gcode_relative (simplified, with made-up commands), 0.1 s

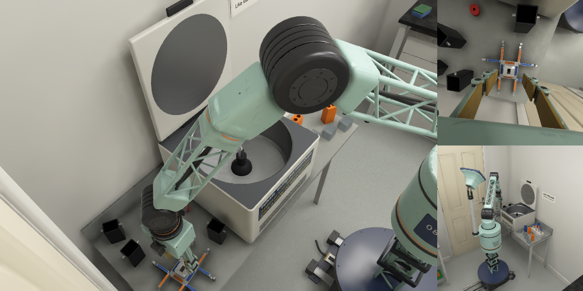R 698 -571 124, 0 0 -100, -13 99 0, 76. Base. Camera 875 -159 1167, -45 -46 -77, -66 74 -6

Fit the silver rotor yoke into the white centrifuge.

G91 G1 X0.3 Y-1.4 Z-10.8 A0.0 B0.0 C0.5 S63.7
